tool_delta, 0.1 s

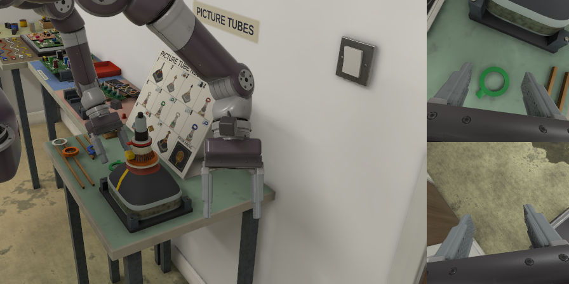R 47 443 596, 3 81 -59, -100 -1 -6, 74. L -268 646 1134, 41 81 -43, -71 -1 -70, 74. Base. Camera 690, 2 46 89, 100 -3 0

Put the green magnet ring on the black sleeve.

R500500500 L499499502 B500500500
